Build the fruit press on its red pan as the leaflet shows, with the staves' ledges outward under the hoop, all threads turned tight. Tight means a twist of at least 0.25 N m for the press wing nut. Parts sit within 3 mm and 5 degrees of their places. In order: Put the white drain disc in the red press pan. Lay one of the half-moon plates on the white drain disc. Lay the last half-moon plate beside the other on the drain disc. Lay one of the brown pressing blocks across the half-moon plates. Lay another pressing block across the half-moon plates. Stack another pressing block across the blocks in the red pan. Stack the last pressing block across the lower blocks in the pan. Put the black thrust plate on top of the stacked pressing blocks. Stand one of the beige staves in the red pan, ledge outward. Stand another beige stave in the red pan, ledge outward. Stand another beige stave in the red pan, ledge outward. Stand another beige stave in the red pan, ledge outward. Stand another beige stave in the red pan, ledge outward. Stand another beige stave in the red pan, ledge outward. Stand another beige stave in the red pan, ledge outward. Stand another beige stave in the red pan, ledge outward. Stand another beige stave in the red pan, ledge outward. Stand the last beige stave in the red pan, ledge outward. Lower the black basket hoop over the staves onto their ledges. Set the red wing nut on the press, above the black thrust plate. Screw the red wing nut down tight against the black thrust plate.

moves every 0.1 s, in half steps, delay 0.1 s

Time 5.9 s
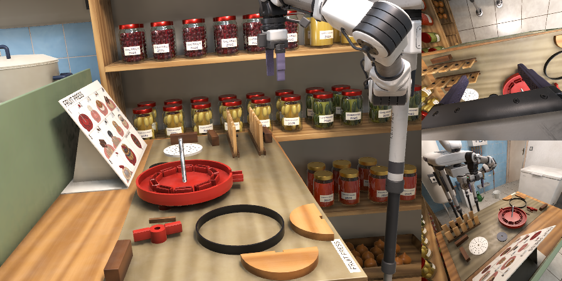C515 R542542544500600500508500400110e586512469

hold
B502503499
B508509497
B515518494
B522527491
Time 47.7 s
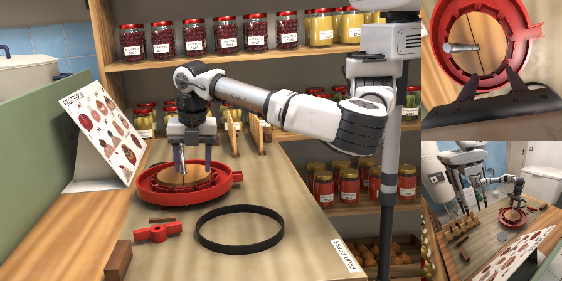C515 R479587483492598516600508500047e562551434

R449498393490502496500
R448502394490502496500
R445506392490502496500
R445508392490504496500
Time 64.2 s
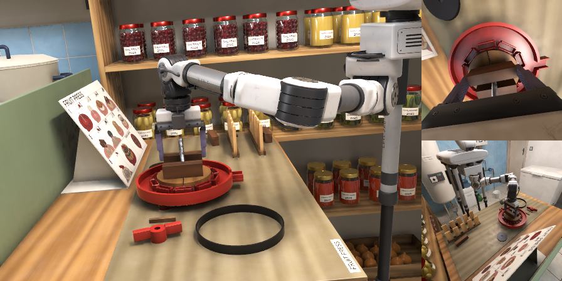C515 R475587511500600500600500502099e540543449

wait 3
R500506500
hold
hold
R500508500500498500511
hold
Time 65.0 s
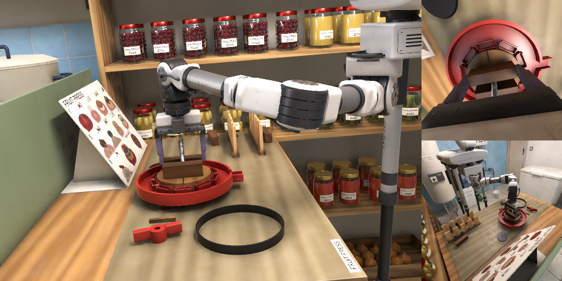C515 R475588510501600500600499503099e540544449

hold
hold
hold
hold
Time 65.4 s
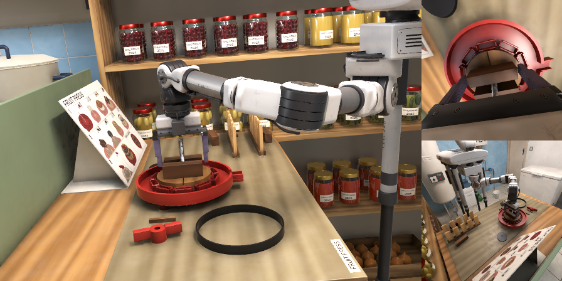C515 R475590510501600500600499503110e540544449

R500498500
hold
hold
R500480500
R501460503
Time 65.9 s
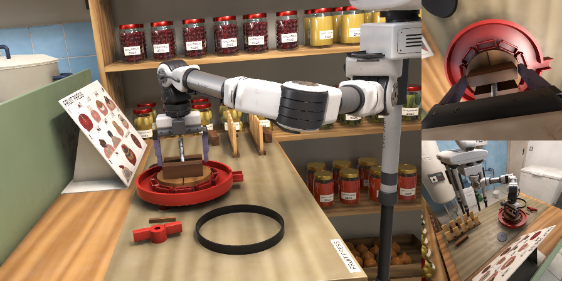C515 R475588510500600500600500503110e540543449

R505456522500504500500e497458512
R508468543500506500500e493452519
R511482561500516500500
R514492572500526500500
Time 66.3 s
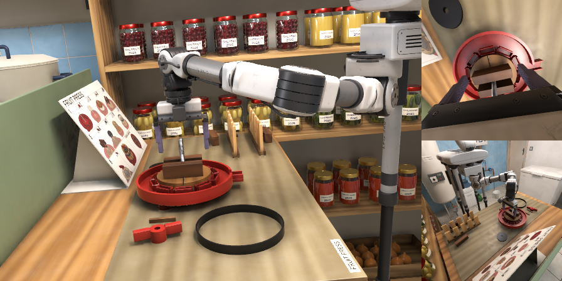C515 R476581518500600500600500497110e538535453

R517498586500536500500
R518502599500542500500
R520506607500546500500
R522508608500546500500
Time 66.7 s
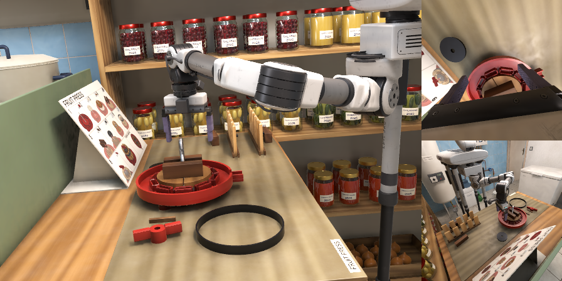C515 R480581538500600499595500469110e529535464

R522508608502546501500
R521510610502548501500
R519512609500548500500
R519512609500546500500
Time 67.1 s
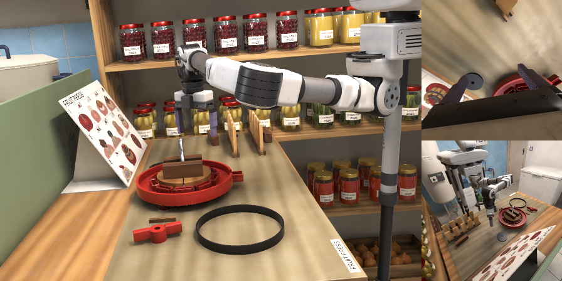C515 R484583561500600500579500438110e520536479

R522512608501546498500
R522514608501548498500
R519516609502548501500
R519518609502546501500
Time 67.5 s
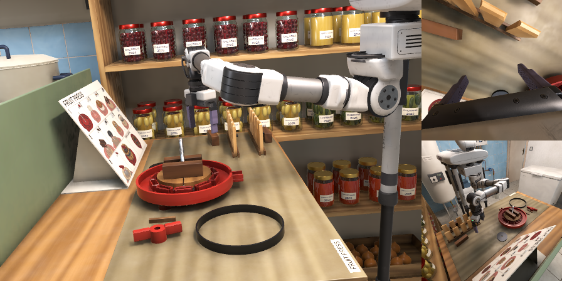C515 R489586584500600500553499415110e514538498

R519518609502546501500
R520520607502546501500
R518522599502540501500
R517524586500530500500
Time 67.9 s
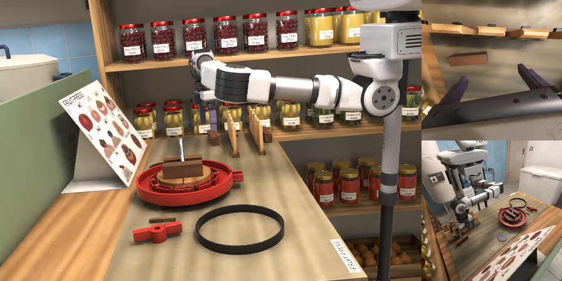C515 R493590607500600500523500403110e512541518

R512526567500516500500
R509524546
R504514524
R502506508502500501500
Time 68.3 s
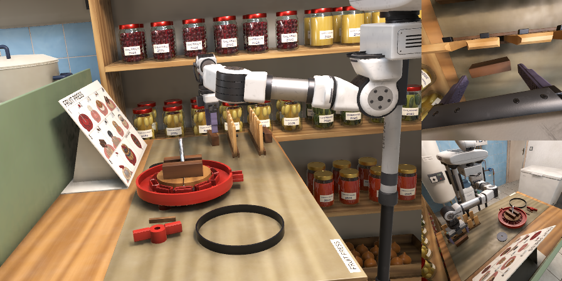C515 R495595617500600500516500401110e512543528

hold
hold
hold
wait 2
R500514500
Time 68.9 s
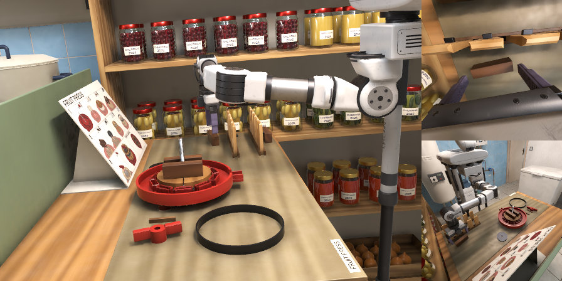C515 R495595617500600500516500401110e512543528

R500528500
R500534500
R500528500
R500518500
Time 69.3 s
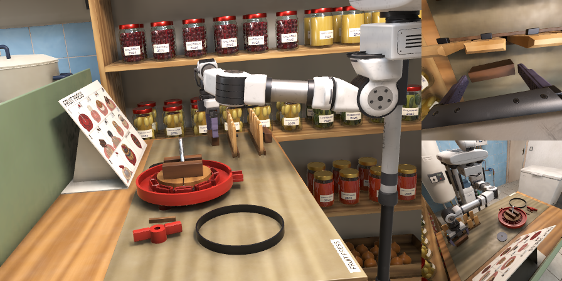C515 R495600617500600500516500401110e512546528

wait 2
R500500500500500500460
R500500500500500500460
R500500500500500500460
hold
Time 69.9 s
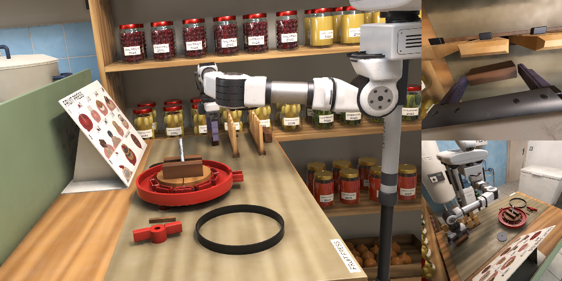C515 R495602617500600500516500401110e512546528

hold
R500500500500500500460
R500500500500500500490
R500500500500500500490
R500500500500500500490
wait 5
R500474493
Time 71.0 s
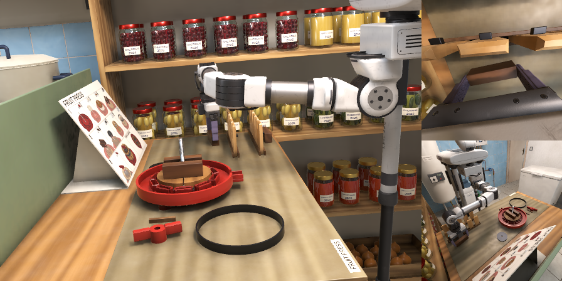C515 R495602617500600500516500401099e512546528

R498450477
R495442445500502500500
R490450414
R486462394498502499500e500490406
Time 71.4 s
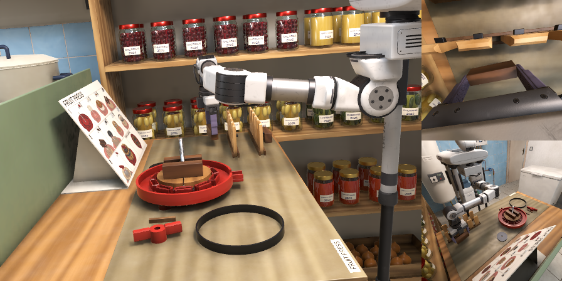C515 R494593609500600501515501401099e511541517

R486466390498504499500
R488472388
R488472388500504500500
R489474387498504499500
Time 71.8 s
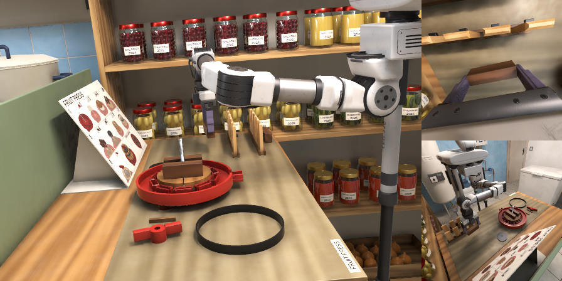C515 R491586586500600500513500401099e514540496

R489476387498504499500
R488478388498504499500
R488478388500504500500e546472408
R488480388500504500500e551466414
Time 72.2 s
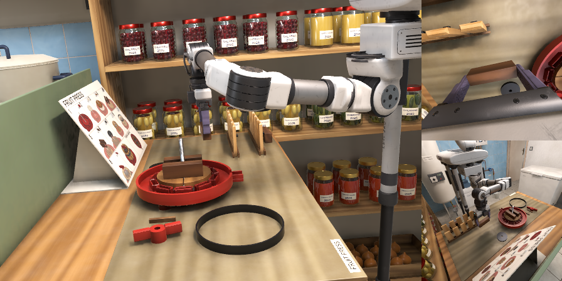C515 R489581563500600500509500400099e521537476

R486480387498504499500
R486482387498504499500
R486482387500504500500e558482430
R488484388499504502500e565470434
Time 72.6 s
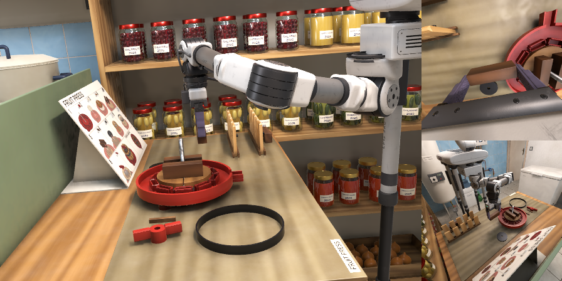C515 R486577539500600500506500400099e533534460

R488484388497504501500e561480441
R486490390498504499500e555498447
R488496395
R491502416500502500500
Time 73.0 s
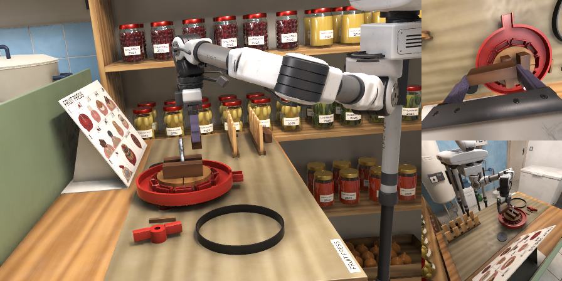C515 R483574515500600500503500400099e545532448

R493508444
R496508472
R499504490
hold
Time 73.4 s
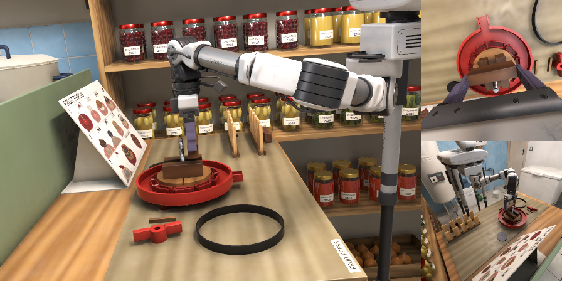C515 R482576505500600500503500400099e548533445

hold
hold
hold
R499500502
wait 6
R496508500
R489518498
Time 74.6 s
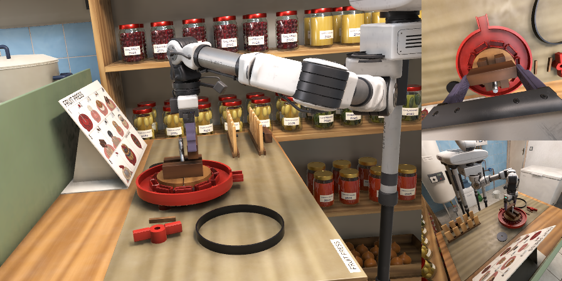C515 R482576505500600500503500400099e548534445

R489522498
R496520500
hold
R501506498
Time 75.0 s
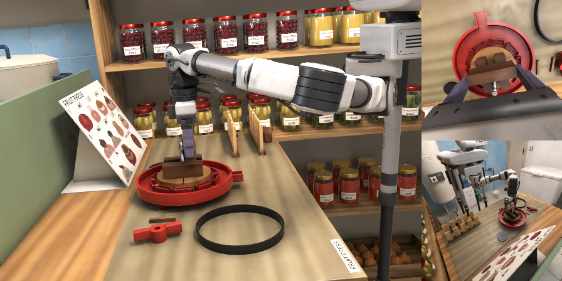C515 R480579505500600500503500400099e547535445

hold
hold
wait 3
R500506500498500499511
hold
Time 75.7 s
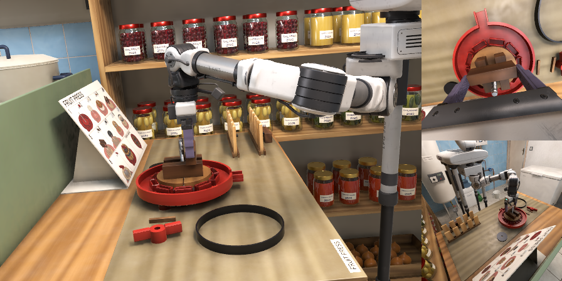C515 R480579505500600500503500400099e547536445

hold
hold
hold
hold
hold
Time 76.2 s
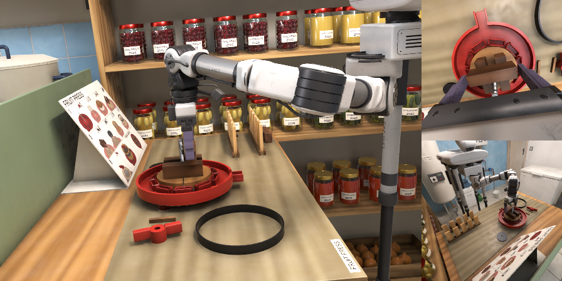C515 R480580505500600500503500400110e547536445

R502474501
R505446508500498500500
R519436531500490500500
R533442556500480500500
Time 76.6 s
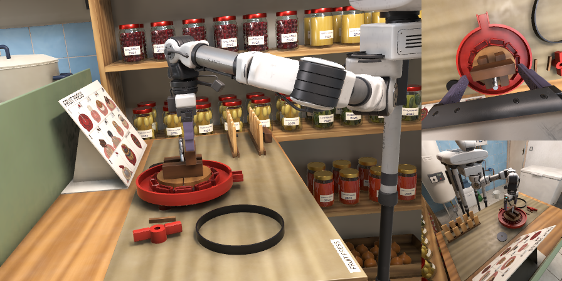C515 R482571507500600500506500400110e547531447

R543450574500460500500
R548456582500440500500
R552460587500428500500
R553462592500424500500
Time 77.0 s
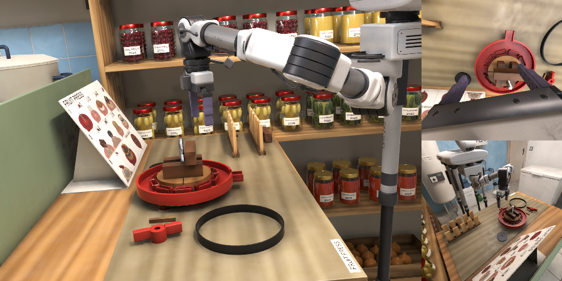C515 R492562524500600499543500410110e545520453

R552464594501424498500e478458546
R554468595501424498500e466482547
R554474595500424500500e464486550
R556476594500422500500e459490557
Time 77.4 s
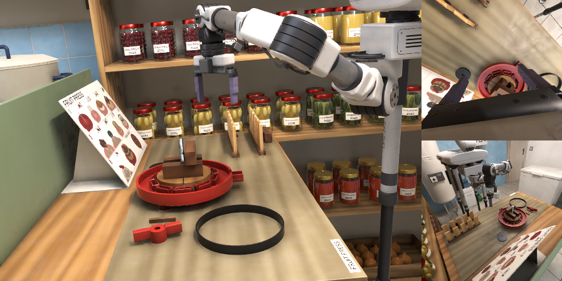C515 R503555544500600499584500446110e540513463

R555478596500422500500e454498561
R555484596500424500500e455496568
R554490598500424500500e455500576
R556494599502422501500e462496580
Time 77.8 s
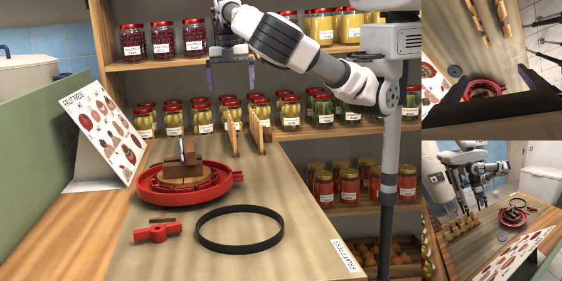C515 R515551565500600499600500498110e530512478

R556502599502422501500e461502584
R555508596500424500500e462508590
R555518596500424500500e466512592
R554528595502422501500e475508593
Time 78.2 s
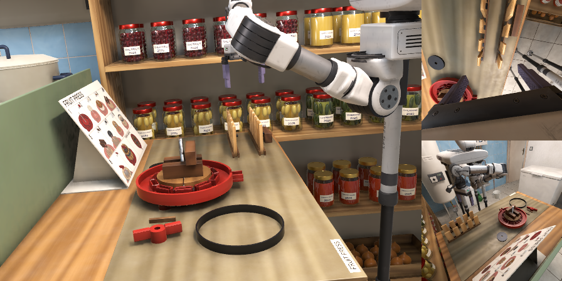C515 R527553585500600499586500551110e523513497

R551540591502422501500e477516589
R548552585503424499500e476530587
R542568576501424498500e481534580
R537582566500424500500e482540569
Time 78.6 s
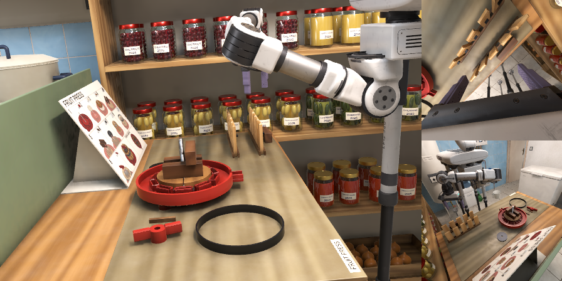C515 R537564603500600500546500589110e518518516

R529590551500426500500e484546556
R523592538502430501500e487540539
R515592526502446501500
R509588515500466500500
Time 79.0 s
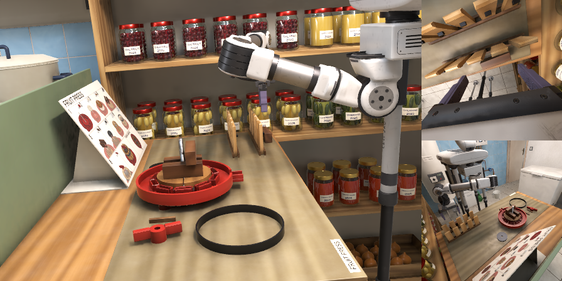C515 R542583612500600500499500600110e516526525

R505572508500484500500
R501554503
R500530500
hold
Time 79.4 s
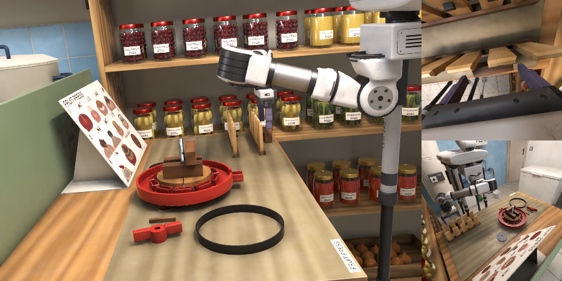C515 R543595613500600500492500600110e515530527

hold
hold
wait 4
R501514503
R500528504500502500500
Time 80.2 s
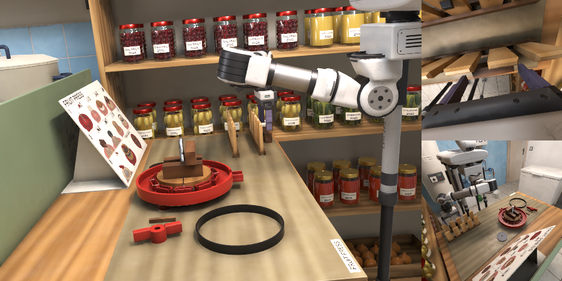C515 R543595613500600500492500600110e514530527

R498534503
R499530502
R502518501
hold
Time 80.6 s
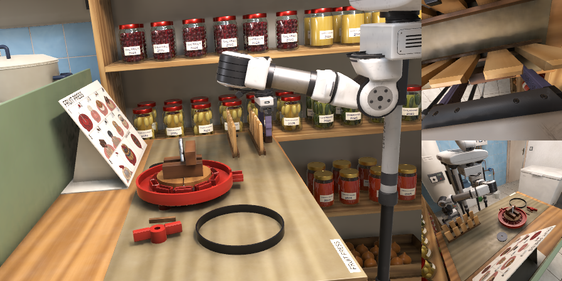C515 R543602614500600500493500600110e514533529

hold
R498500499500500500460
R498500499500500500460
R500500500500500500460
hold
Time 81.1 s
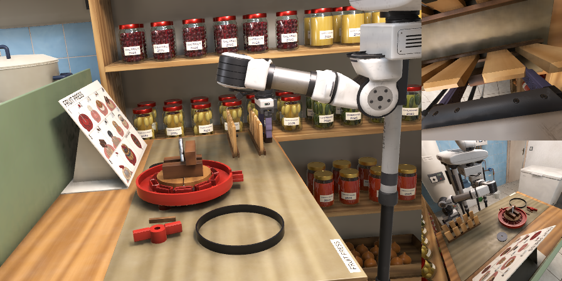C515 R543602614500600500493500600110e514533528

hold
R500500500500500500490
R500500500500500500490
R500500500500500500490
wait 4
R500474500
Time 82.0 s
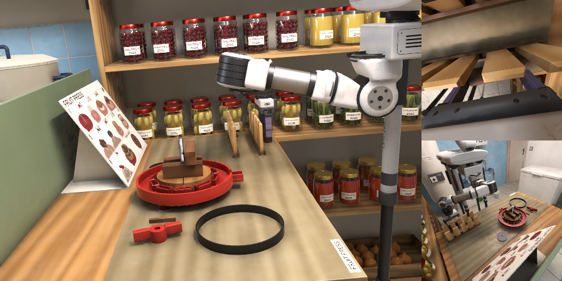C515 R543602614500600500493500600099e514533529

R500444500
R500414500
R498398499
R497390498e513458491
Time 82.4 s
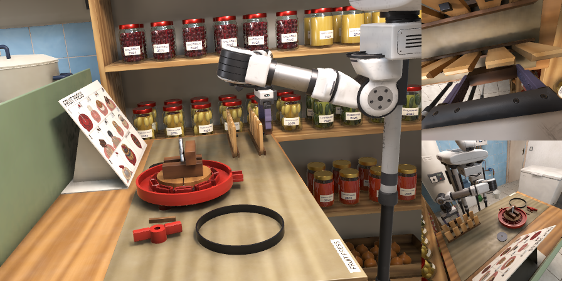C515 R543589614500600500493500600099e516525527

R491396492
R466426467
R438458440
R423480423
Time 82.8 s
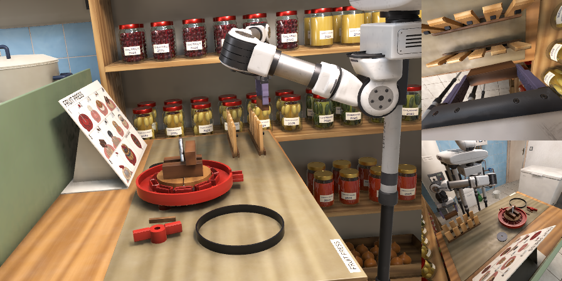C515 R538570609500600500493500600099e517520519

R422490421
R422496421500502500500
R422496421
R422498421e506522426
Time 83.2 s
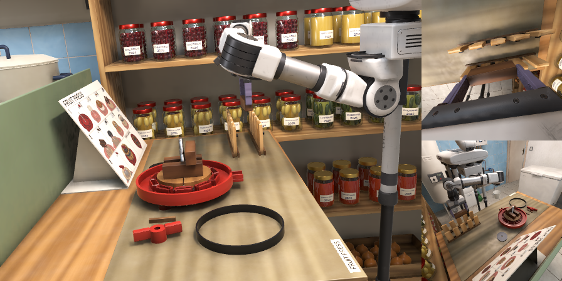C515 R521568592500600500494500600099e517523500

R422498421
R425500420499502502500
R425500420
R424500417
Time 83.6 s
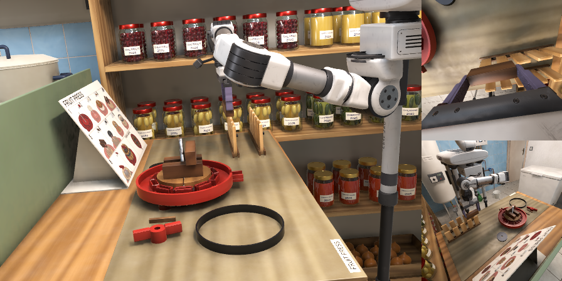C515 R505568576500600500495500600099e520527486

R424500417
R426502418500502500500
R427502417
R428502415e526490459
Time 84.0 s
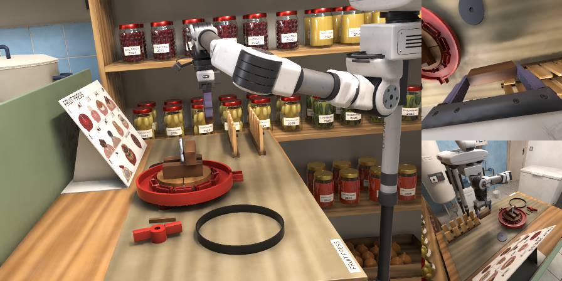C515 R489568558500600500496500600099e524530475

R429504413e525484464
R432504413
R432506413499502502500
R436508410
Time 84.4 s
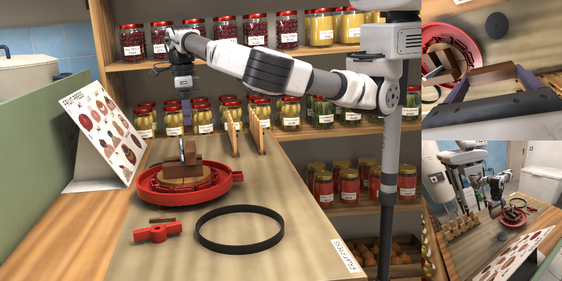C515 R475569540500600500496500600099e528529468

R440506408
R446508405
R457512402
R484518405500502500500
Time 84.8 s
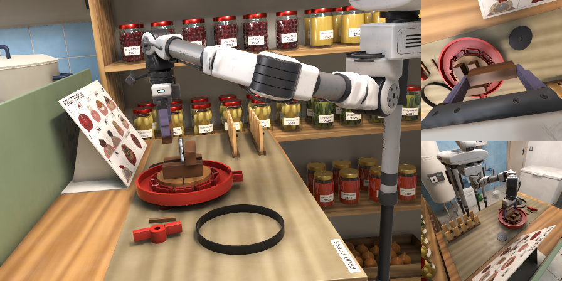C515 R462571520500600500497500600099e531531462

R513520416
R535518444
R542512474
R528506494
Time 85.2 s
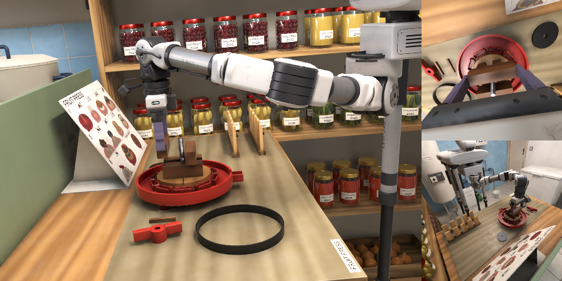C515 R466575505500600500498500600099e539534453

R510502499
hold
hold
hold
hold
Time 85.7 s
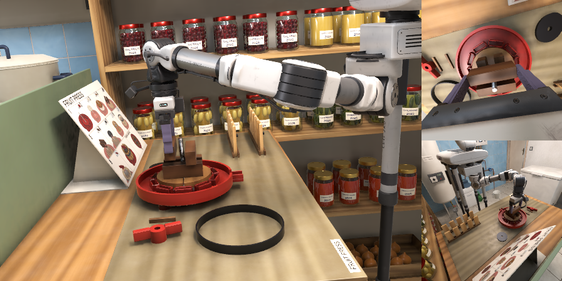C515 R468575504500600500498500600099e540534452

hold
R504510500
R507520500500498500500
R506524499
R503520499
R502512501
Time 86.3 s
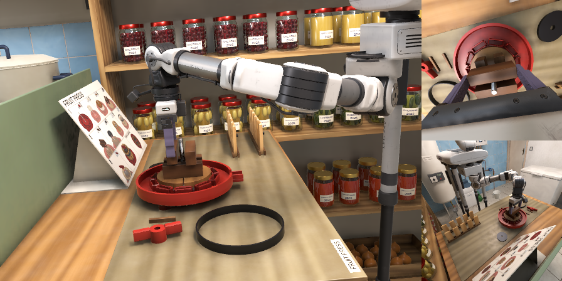C515 R469579504500600500497500600099e541536451

hold
R500506500
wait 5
R500506500502500501511
hold
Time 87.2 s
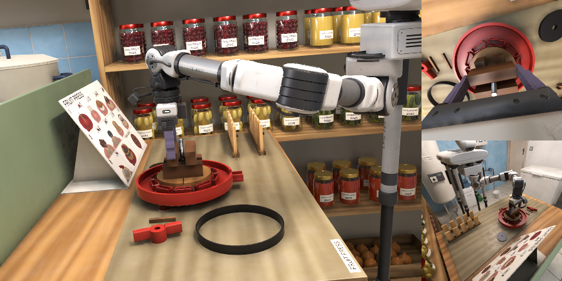C515 R469580504500600499497501600099e541536451

hold
hold
hold
hold
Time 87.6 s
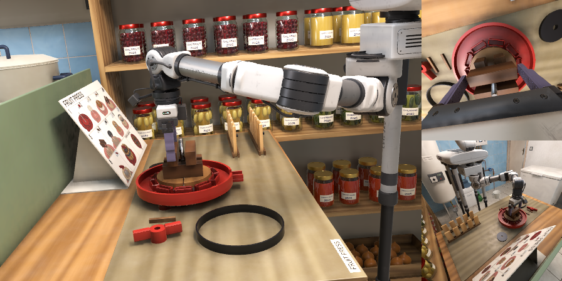C515 R469580504500600500497500600110e541536450

hold
hold
hold
R499474502
R499448506500500500490
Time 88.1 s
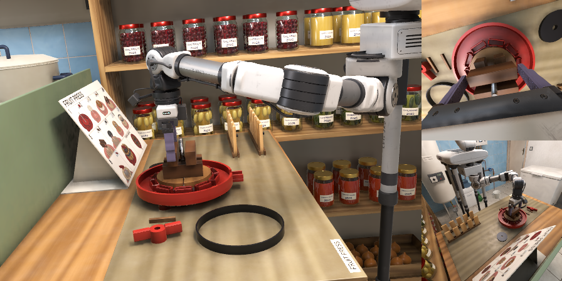C515 R469579504499600500497500600110e541535451

R493434531500496500500
R484440556500492500500
R476462584498490499500
R470490597498488499500
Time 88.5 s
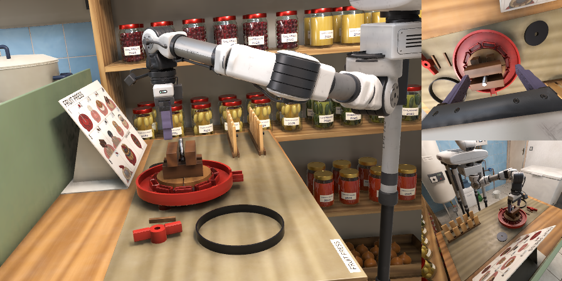C515 R466567515500600500492500600100e535528459

R468514603500488500500e445506572
R469528601502488501500
R471544595502488501500
R472554589500488500500
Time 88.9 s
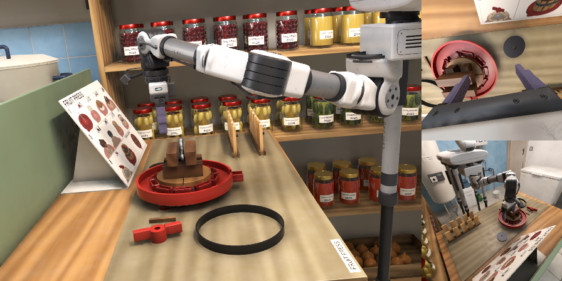C515 R459572536500600500483500599100e524530475

R476570579500486500500
R480580570500486500500
R484588551502488501500
R489588536502490501500
